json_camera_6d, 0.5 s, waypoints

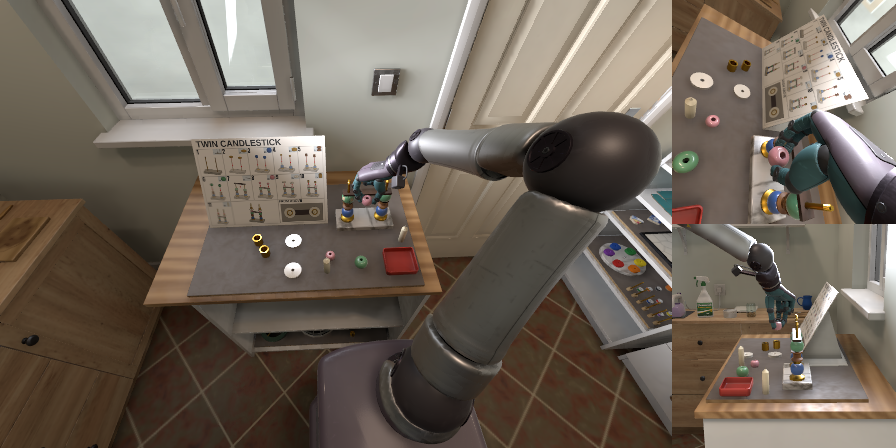R 93 -75 773, 0 62 79, -91 -32 25, 23, tips 15 26 124, 24 65 126, 6 64 125, -10 42 56, -22 42 51. Base. Head -4 52. Camera 754, 0 -62 -78
{"arm": {"position": [0.093, -0.075, 0.773], "rotation": [-0.412, 0.715, -0.564, -0.911, -0.325, 0.253], "gripper": 0.023, "thumb": [0.015, 0.026, 0.124], "index": [0.024, 0.065, 0.126], "middle": [0.006, 0.064, 0.125], "ring": [-0.010, 0.042, 0.056], "little": [-0.022, 0.042, 0.051]}, "base": [0.000, 0.000, 0.000], "head": [-0.071, 0.901]}

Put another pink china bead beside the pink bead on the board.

{"arm": {"position": [0.014, 0.036, 0.847], "rotation": [-0.232, 0.762, -0.605, -0.973, -0.182, 0.145], "gripper": 0.008, "thumb": [0.018, 0.054, 0.114], "index": [0.022, 0.050, 0.121], "middle": [0.006, 0.052, 0.120], "ring": [-0.010, 0.043, 0.056], "little": [-0.021, 0.042, 0.051]}, "base": [0.000, 0.000, 0.000], "head": [-0.071, 0.900]}
